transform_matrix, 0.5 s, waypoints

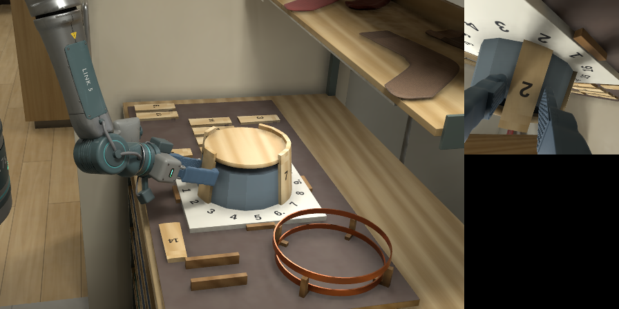R 602 -195 97, 74 52 -42, -57 82 0, 45. Base. Camera 481 -1285 701, 16 87 -46, 99 -15 5
matrix: -0.349 -0.569 0.745 0.602 -0.240 0.823 0.515 -0.195 -0.906 0.001 -0.424 0.097; gripper: 0.045
base: 0.000 0.000 0.000

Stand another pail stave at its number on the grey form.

matrix: -0.459 -0.488 0.742 0.570 -0.215 0.871 0.441 -0.164 -0.862 0.043 -0.505 0.107; gripper: 0.048
